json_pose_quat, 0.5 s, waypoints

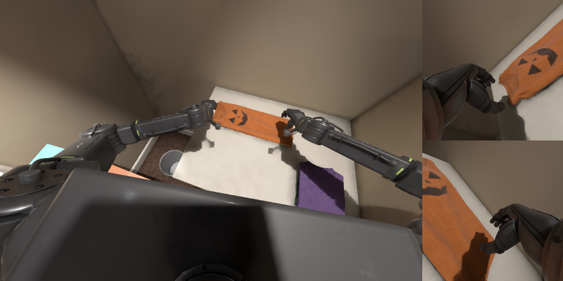R 544 -264 90, 26 2 -97, 95 15 26, 47, tips 13 9 104, 18 70 105, 3 69 105, -11 70 102, -23 71 92. L 533 78 92, 27 -2 -96, -95 18 -27, 47, tips 12 -9 104, 17 -69 105, 3 -70 105, -11 -70 102, -23 -71 92. Base. Camera 116 10 638, 44 8 -89, 17 -99 0
{"right": {"position": [0.544, -0.264, 0.090], "rotation": [0.091, 0.646, 0.752, 0.094], "gripper": 0.047, "thumb": [0.013, 0.009, 0.104], "index": [0.018, 0.070, 0.105], "middle": [0.003, 0.069, 0.105], "ring": [-0.011, 0.070, 0.102], "little": [-0.023, 0.071, 0.092]}, "left": {"position": [0.533, 0.078, 0.092], "rotation": [0.100, -0.634, 0.761, -0.095], "gripper": 0.047, "thumb": [0.012, -0.009, 0.104], "index": [0.017, -0.069, 0.105], "middle": [0.003, -0.070, 0.105], "ring": [-0.011, -0.070, 0.102], "little": [-0.023, -0.071, 0.092]}, "base": [0.000, 0.000, 0.000]}

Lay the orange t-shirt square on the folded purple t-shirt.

{"right": {"position": [0.583, -0.217, 0.115], "rotation": [0.055, 0.437, 0.896, 0.058], "gripper": 0.048, "little": [-0.023, 0.072, 0.092]}, "left": {"position": [0.526, -0.005, 0.117], "rotation": [0.060, -0.365, 0.927, -0.059]}, "base": [0.000, 0.000, 0.001]}
